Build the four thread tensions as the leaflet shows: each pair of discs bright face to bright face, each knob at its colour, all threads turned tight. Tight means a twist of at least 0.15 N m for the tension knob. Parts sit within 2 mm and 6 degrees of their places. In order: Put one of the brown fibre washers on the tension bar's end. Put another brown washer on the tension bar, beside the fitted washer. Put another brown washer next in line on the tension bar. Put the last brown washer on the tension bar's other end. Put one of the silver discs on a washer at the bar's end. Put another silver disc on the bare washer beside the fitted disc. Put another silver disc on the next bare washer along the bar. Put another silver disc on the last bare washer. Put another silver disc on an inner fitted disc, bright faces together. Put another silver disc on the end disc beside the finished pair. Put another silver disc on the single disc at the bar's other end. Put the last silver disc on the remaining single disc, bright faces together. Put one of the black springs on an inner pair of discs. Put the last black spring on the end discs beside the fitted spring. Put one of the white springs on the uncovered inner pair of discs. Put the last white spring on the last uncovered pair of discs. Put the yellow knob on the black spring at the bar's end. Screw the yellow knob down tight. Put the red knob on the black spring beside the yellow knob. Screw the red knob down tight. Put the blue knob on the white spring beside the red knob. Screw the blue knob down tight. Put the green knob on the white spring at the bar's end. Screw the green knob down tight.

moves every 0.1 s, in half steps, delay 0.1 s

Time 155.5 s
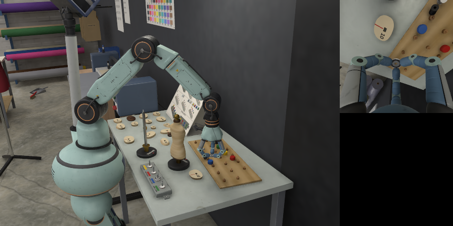C521 R535666553500600501595499532019t500481632i515509631m485508632e472547570

R400498441499496502500
R387506452499496502500
R384514462
R384522466
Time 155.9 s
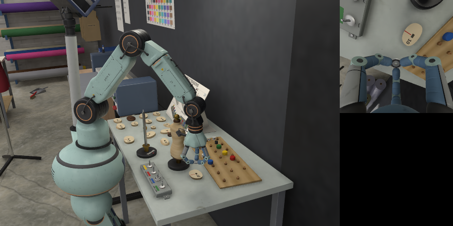C521 R512667541501600501594499535019t500481632i515509631m485508632e461539565

R390526470499498502500
R408528476
R424528480
R440528484
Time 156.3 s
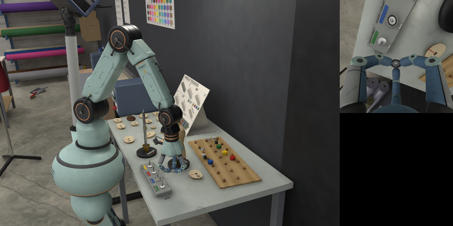C521 R491673535500600501593499536019t500481632i515509631m485508632e455536560

R458524490
R478520494
R492518498
R498512499
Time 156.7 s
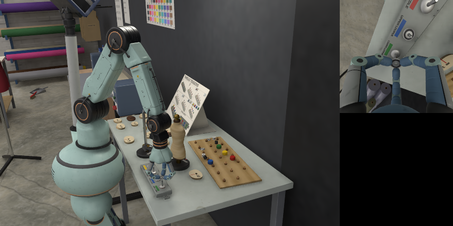C521 R485678534500600500593500536019t500481632i515509631m485508632e456537557

R500506500
hold
hold
hold
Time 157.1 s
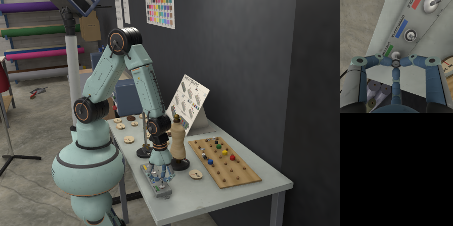C521 R485679534500600500593500536019t500481632i515509631m485508632e457538557

R500502500
R500504500
R500506500
R502506501
R502506501
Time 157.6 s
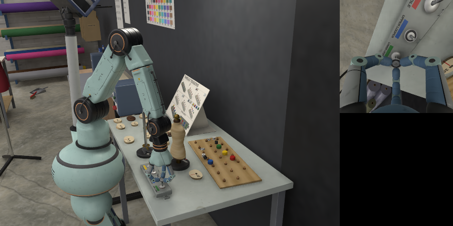C521 R485680534500600500593500536019t500481632i515509631m485508632e457539556

R500506500
R500506500
R500506500
Ri496496497
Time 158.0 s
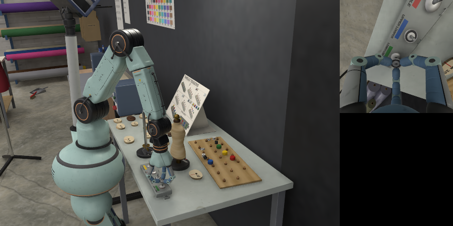C521 R485681534500600500593500536019t500481632i515509631m485508632e458540556

hold
hold
R498504499
R497508501
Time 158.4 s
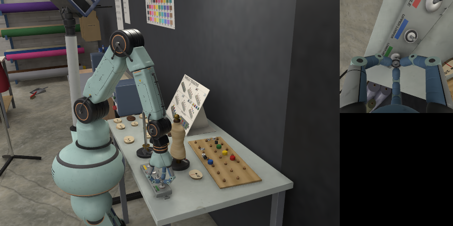C521 R485681534500600500593500536019t500481632i515508631m485508631e459540556

R499510502
R500510500
R500506500
R500506500
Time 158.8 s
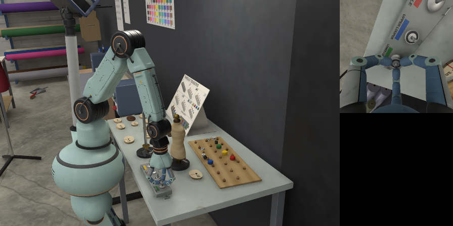C521 R485683534500600500593500536019t500481632i515508631m485508631e460541555

hold
hold
R500506500
R500510500i495496497m505496497
R500510500
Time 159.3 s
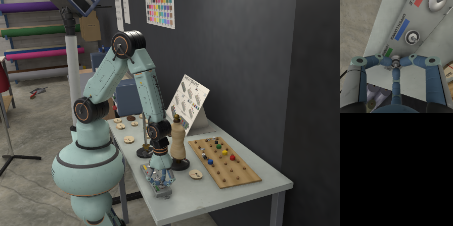C521 R485684534500600500593500536019t500481632i515508631m485508631e461542554

R500508500
R500506500
R500504500
hold
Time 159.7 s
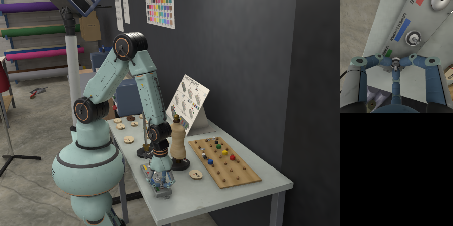C521 R485686534500600500593500536019t500481632i515508632m485508631e462543554

hold
Rt500503498i496497497m504497497
Rt500501499i499499499m501499499
Rt500499500i501500500m499500500
Rt500497500i503502500m497502500
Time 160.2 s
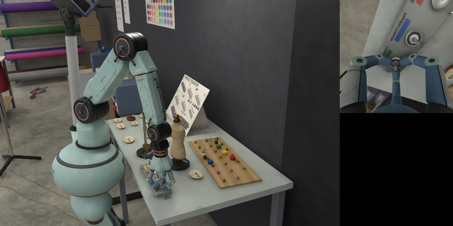C521 R485686534500600500593500536020t500481632i515508632m485508631e462543554

Rt500495500i505503500m495503500
Rt500494501i506504501m494504501
Ri505503501
hold
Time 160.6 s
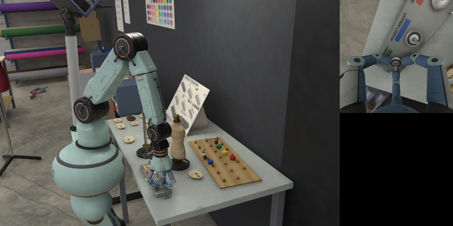C521 R485686534500600500593500536033t500475632i521512632m479512632e462543554

hold
Ri501501500
hold
R500486500
R500468500
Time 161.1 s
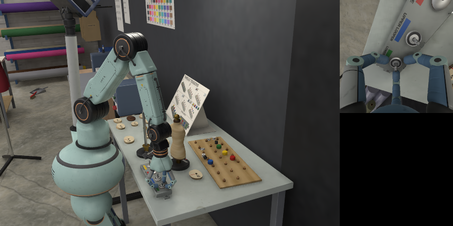C521 R485685534500600500593500536035t500474633i523513632m478512632e461542554

R500448500
R502434501m499501500
R504422505
R507416508
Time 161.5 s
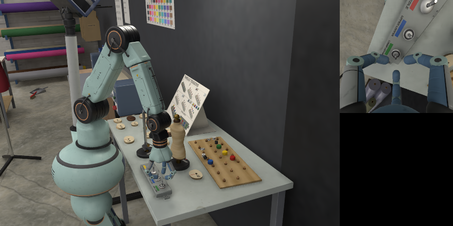C521 R486669535500600500593500536036t500474633i523513632m477513632e451534561

R509418512
R512426516
R516440521
R518450524
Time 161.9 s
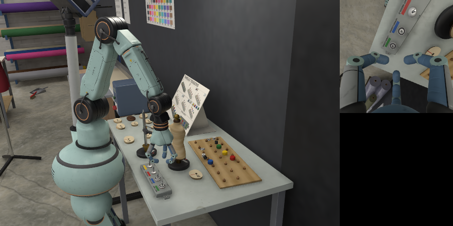C521 R488654539500600500593500536036t500474633i523513632m477513632e441527569

R520466525
R520482525
R513494517
hold
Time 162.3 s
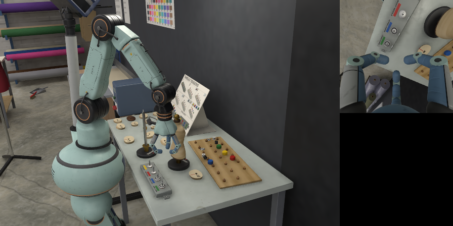C521 R492650543500600500593500536036t500474633i523513632m477513632e439526572

R500500500
hold
B499500500
B492502500
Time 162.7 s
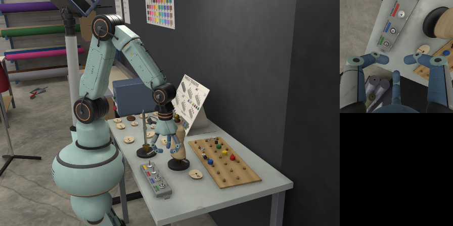C521 R491650543500600500593500536036t500474633i523513632m477513632e439526572

B479504500
B468506500
B467506500
B479504500
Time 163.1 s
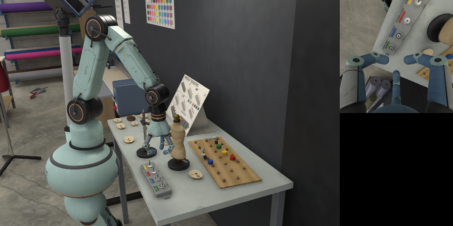C521 R478650540500600500593500536036t500474633i523513632m477513632e428526570

hold
hold
hold
hold
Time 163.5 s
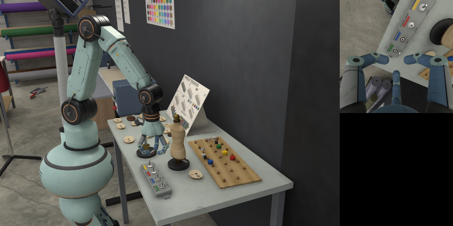C521 R479650541500600500593500536036t500474633i523513632m477513632e426526570

hold
hold
hold
R516494504
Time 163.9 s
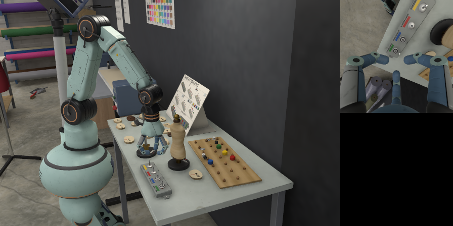C521 R479650541500600500593500536036t500474633i523513632m477513632e426526570

R530488508
R548490513
R570492519
R595494524
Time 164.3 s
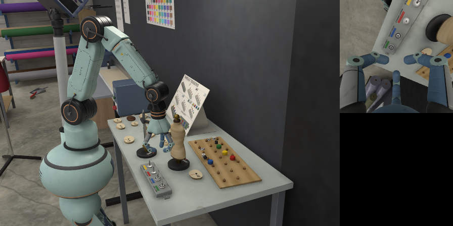C521 R491647544500600500593500536036t500474633i523513632m477513632e431528570

R613496527
R622500532
R624502536
R616502538
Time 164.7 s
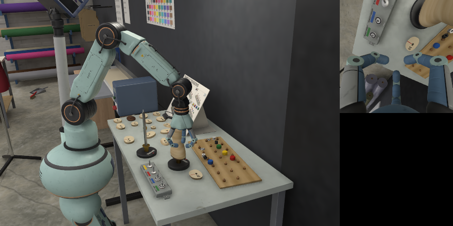C521 R514647551499600500593501536036t500474633i523513632m477513632e446536570

R607504542
R590508553
R574514565
R556520580
